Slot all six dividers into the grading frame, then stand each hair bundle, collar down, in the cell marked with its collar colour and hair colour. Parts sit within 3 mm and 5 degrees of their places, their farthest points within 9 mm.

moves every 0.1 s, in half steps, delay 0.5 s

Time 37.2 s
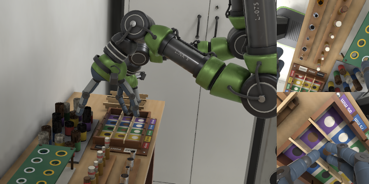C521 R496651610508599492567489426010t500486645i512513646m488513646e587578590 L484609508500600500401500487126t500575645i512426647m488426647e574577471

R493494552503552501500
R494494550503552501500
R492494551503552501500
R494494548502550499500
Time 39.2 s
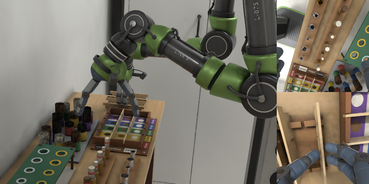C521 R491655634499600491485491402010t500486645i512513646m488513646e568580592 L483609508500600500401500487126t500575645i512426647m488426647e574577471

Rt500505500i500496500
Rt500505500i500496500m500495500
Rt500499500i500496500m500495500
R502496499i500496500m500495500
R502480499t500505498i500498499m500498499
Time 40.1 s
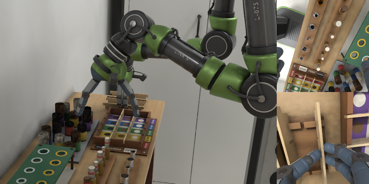C521 R491655634499600491485491401003t500488646i512508647m488508647e569580592 L483609508500600500401500487126t500575645i512426647m488426647e574577471

R501478381498500494500t500519490
R500490366495500493500
R500496362495500493500
R499498360495500493500
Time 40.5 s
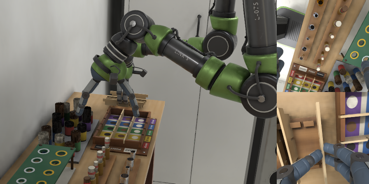C521 R491649630499600491485491401000t500492645i512508646m488508646e570580592 L483609508500600500401500487126t500575645i512426647m488426647e574577471

R499498360495502493500
R499498360495502493500
R499498364495500493500
R499498375495500493500
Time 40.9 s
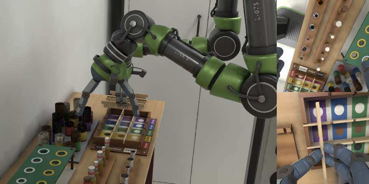C521 R491646613502600490485491402000t500492645i512507646m488507646e572580592 L484609508500600500401500487126t500575645i512426647m488426647e574577471

R500500394
R500508426496500495500
R501516461
R502514484
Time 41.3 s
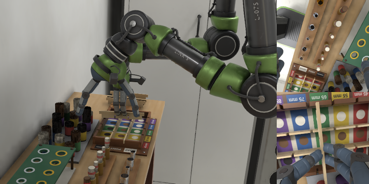C521 R491646588506599489484490402000t500492645i512507646m488507646e569580594 L483609508500600500401500487126t500575645i512426647m488426647e574577471

hold
R502502499498500501500
hold
hold
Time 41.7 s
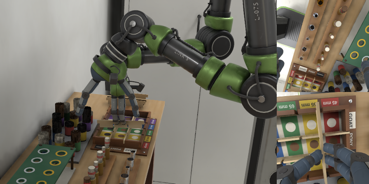C521 R490647574509599487484489402000t500492645i512507646m488507646e564580592 L483609508500600500401500487126t500575645i512426647m488426647e574577471

hold
R500510500498502501500
R500518500496502502500
R498520501
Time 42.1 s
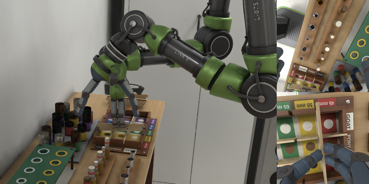C521 R490648573509599486484488402000t500492645i512507646m488507646e563580592 L483609508500600500401500487126t500575645i512426647m488426647e574577471

R498514501
R500510500500500506500
R502508499502500510500
R504510500502500514500
R504510500502500514500
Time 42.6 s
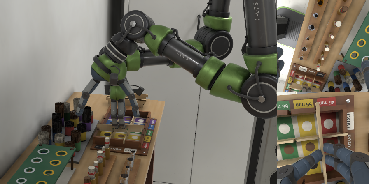C521 R490649573508599485483487402000t500492645i512507646m488507646e563580592 L483609508500600500401500487126t500575645i512426647m488426647e574577471

R504512500501500513500
R504514500501500508500
R502516499
R504518500
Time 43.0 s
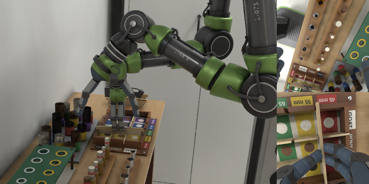C521 R490651573506599485483486402000t500492645i512507646m488507646e564580593 L483609508500600500401500487126t500575645i512426647m488426647e574577471

R504518500
R504516498
R502512499
R502508499
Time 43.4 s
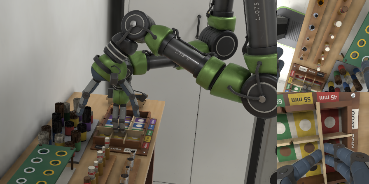C521 R490653573499599486484486402000t500492645i512507646m488507646e568580594 L484609508500600500401500487126t500575645i512426647m488426647e574577471

Rt500518491m500484492
hold
hold
Rt500509496i500492497m500492497
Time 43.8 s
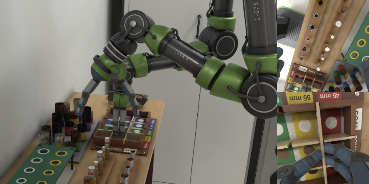C521 R491656573498599486485486402000t500492645i512507646m488507646e568580594 L484609508500600500401500487126t500575645i512426647m488426647e574577471

R503502501t500501500i500499500m500500501
Rt500499500i500501500m500501500
R502500499t500497500i500502500m500502500
R502498499i500503499m500502499
R502492499
R503474501t500499500
R501456508m500501500
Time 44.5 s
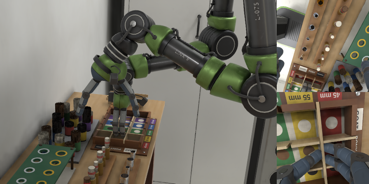C521 R491656573498599486485486402000t500491645i512509646m488509647e568580594 L484609508500600500401500487126t500575645i512426647m488426647e574577471

R503456544t500499500m500502500
R504468585502500499500t500498500i500501501
R508482620
R507490635504500500500
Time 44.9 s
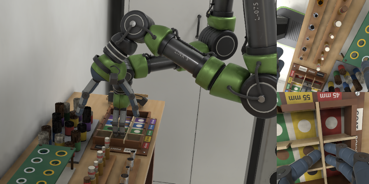C521 R491655573499599486485486402006t500489645i512511646m488511646e568580594 L483609508500600500401500487126t500575645i512426647m488426647e574577471

R508496641
R507498644
R507498644504500500500
R508498643506500500500
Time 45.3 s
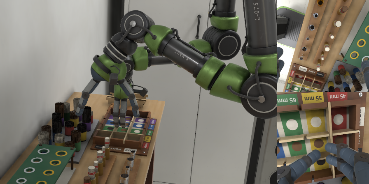C521 R491650581499599486485486402008t500487645i512512646m488512646e571580595 L483609508500600500401500487126t500575645i512426647m488426647e574577471

R508498643
R508498643506500500500
R506498642
R505498636
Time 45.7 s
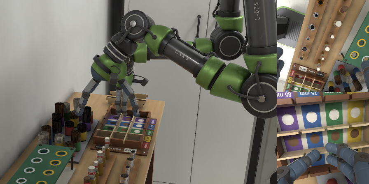C521 R492649604499599487485487402009t500486645i512513647m488513646e575580593 L484609508500600500401500487126t500575645i512426647m488426647e574577471

R504498617504498500500
R505498593
R504498557504500500500
R503498529
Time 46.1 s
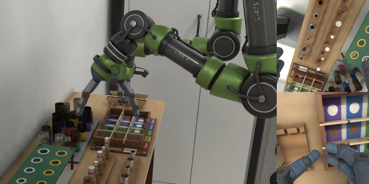C521 R493649627499599489485489402009t500486645i512513647m488513646e573580591 L483609508500600500401500487126t500575645i512426647m488426647e574577471

hold
hold
hold
R501514497
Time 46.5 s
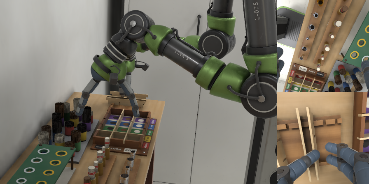C521 R493649645499599490485490402009t500486645i512513647m488513646e567580593 L483609508500600500401500487126t500575645i512426647m488426647e574577471

R501530497
R502540499
R502538499
R502526499
Rt500499501
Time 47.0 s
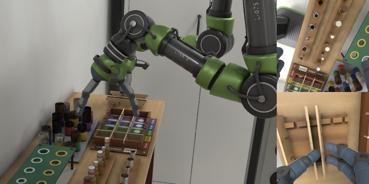C521 R493648648499600491485491402009t500486645i512513647m488513646e566580593 L483609508500600500401500487126t500575645i512426647m488426647e574577471

Rt500499501
hold
Rt500498501
hold
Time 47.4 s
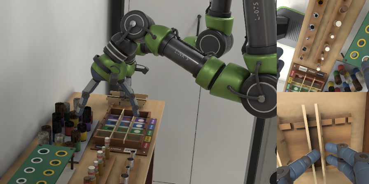C521 R493654648499600491485491402009t500486645i512513647m488513646e565580594 L483609508500600500401500487126t500575645i512426647m488426647e574577471

Rt500504500i500495500m500496500
hold
Rt500504500i500495500m500496500
Rt500504500i500495500m500496500
R502488499t500501500i500499500m500501500
